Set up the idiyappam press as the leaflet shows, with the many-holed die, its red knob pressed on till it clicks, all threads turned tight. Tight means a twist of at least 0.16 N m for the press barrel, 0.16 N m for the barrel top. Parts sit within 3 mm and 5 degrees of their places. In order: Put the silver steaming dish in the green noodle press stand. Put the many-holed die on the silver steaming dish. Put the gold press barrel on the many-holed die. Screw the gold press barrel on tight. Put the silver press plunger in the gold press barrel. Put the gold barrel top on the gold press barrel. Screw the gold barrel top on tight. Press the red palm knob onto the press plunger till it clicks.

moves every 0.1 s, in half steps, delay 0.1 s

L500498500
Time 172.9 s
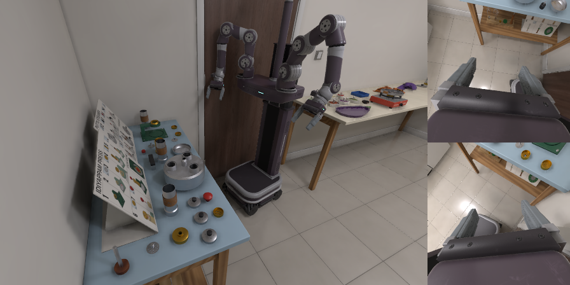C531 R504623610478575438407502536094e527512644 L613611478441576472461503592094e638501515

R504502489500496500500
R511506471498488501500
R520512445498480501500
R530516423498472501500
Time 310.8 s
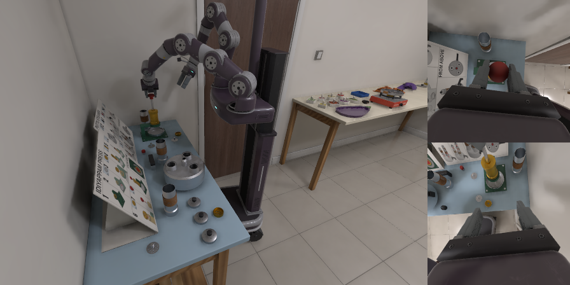C531 R449594585451583474453501588075e506489573 L408604559483583554595500530040e472523500

hold
hold
hold
hold
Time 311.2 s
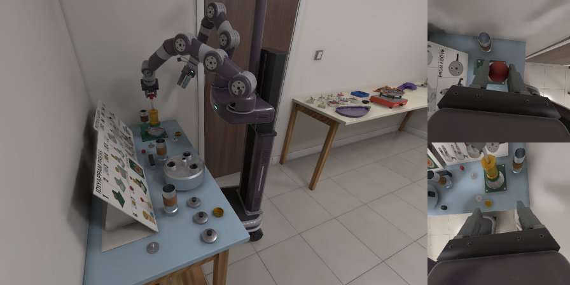C531 R449594585451583474453501588075e506489573 L408604559483582554595500530040e472523500

hold
L501514497
L501534497
L502544499
L502542499
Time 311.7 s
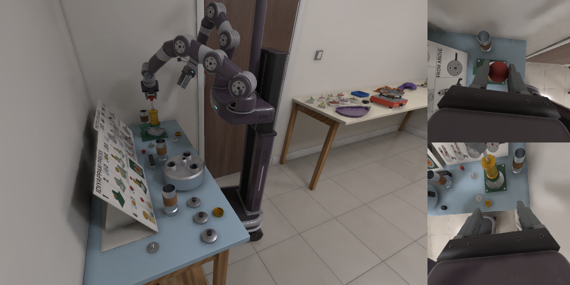C531 R449594585451583474453501588075e506489573 L408607559483583554595500530040e471525500

L504532498
L504518498
L504508498
L504502498500500500518
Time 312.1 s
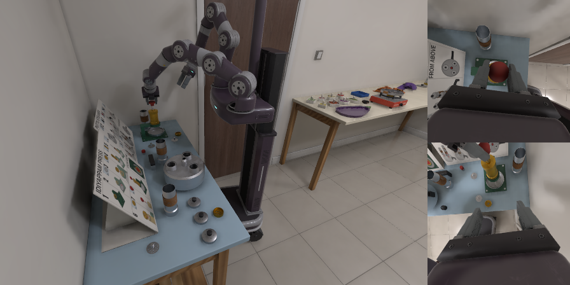C531 R449594585451583474453501588075e506489573 L408616559483583554595500530040e469529501

L502500499
hold
hold
hold
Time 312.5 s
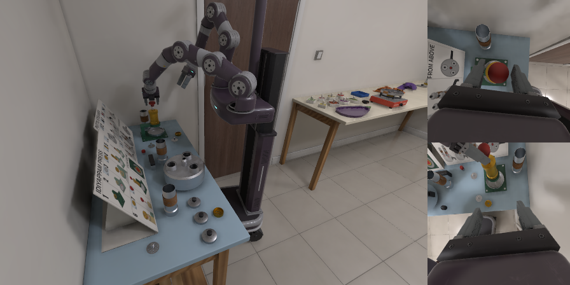C531 R449594585451583474453501588075e506489573 L408617559483583554595500530058e469530501

hold
L506476493
L513454485
L539444470
L566446456500500500522
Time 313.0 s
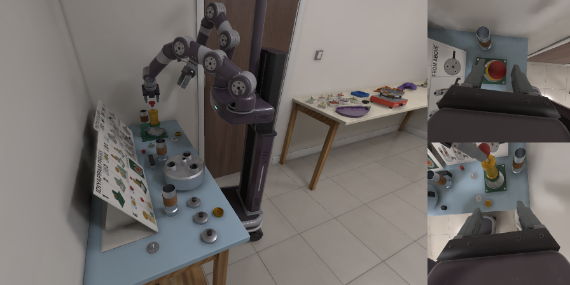C531 R449594585451583474453501588075e506489573 L409611557483582554595500530058e471526500

L581450447
L587458444
L580466449
L567472459
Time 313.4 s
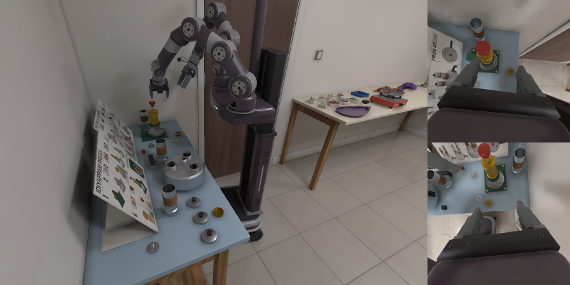C531 R449594585451583473453501588075e506489573 L426600546482582554595501531080e482508494

L547480473
L528488483
L515496489
L508498494
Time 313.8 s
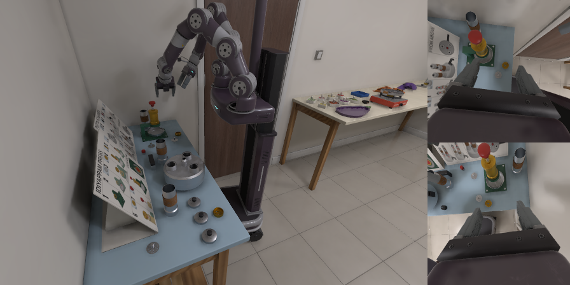C531 R449594585451583474453501588075e506489573 L434597541482582554595500531080e489500490

hold
hold
hold
hold
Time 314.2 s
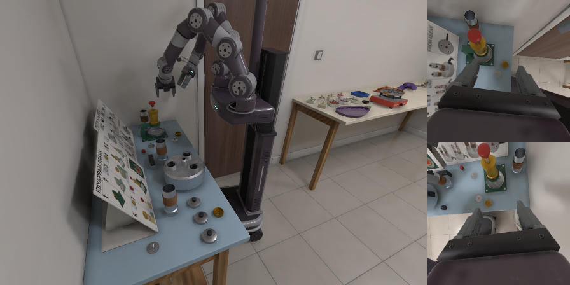C531 R449594585451583474453501588075e506489573 L435597541483583554595500530080e490499489

hold
hold
hold
hold
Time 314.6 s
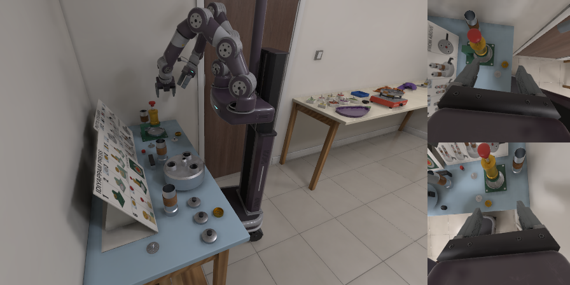C531 R449594585451583474453501588075e506489573 L435597541483583554595500530080e490499489

hold
hold
hold
hold
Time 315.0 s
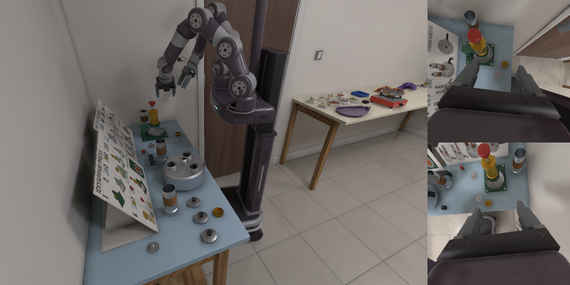C531 R449594585451583474453501588075e506489573 L435597541483583554595500530080e490499489

done
